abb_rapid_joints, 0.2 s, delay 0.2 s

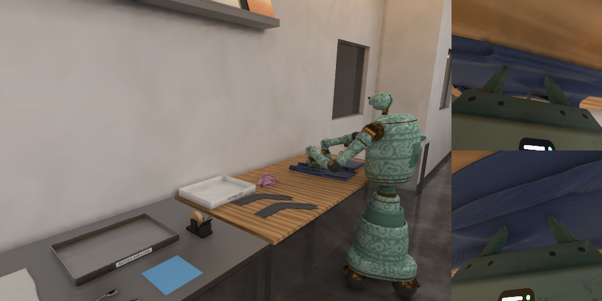R joints 73 10 -84 73 101 -90 -19, 492 17 29, -6 20 -98, -96 -29 0, 84. L joints 39 26 -34 91 94 -105 -18, 498 135 33, 4 -47 -88, 100 9 0, 76. Torso joints 324. Base. Camera -588 2199 706, 70 -68 -22, -70 -72 -1
T_ROB_R: MoveAbsJ [72.6,10.0,-84.3,73.4,101.0,-89.9,-18.6], vmax, fine, tool0;
T_ROB_R: g_MoveTo 83.7;
T_ROB_L: MoveAbsJ [38.8,26.2,-33.5,91.2,93.6,-104.7,-18.2], vmax, fine, tool0;
T_ROB_L: g_MoveTo 75.7;
Set_torso [323.5];
Set_base [0.0,0.0,0.0];

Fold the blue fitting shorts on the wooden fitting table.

T_ROB_L: MoveAbsJ [38.1,25.8,-33.5,90.4,92.5,-103.7,-19.5], vmax, fine, tool0;
Set_base [0.1,-0.1,0.0];
